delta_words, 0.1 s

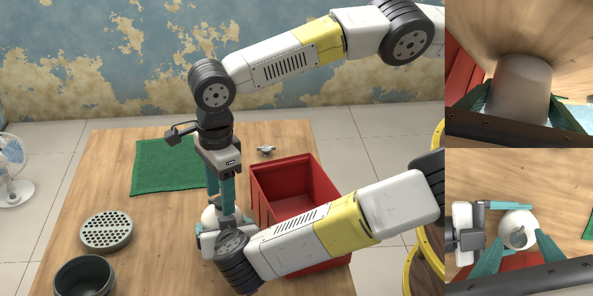R -44 666 753, 0 100 0, -46 0 89, 58. L -46 752 764, -15 50 85, -98 0 -18, 89. Camera 797, -4 58 81, 100 6 0

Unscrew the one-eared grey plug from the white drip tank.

R right 0 tipaway 0 close 40 L tipaway 0 close 6
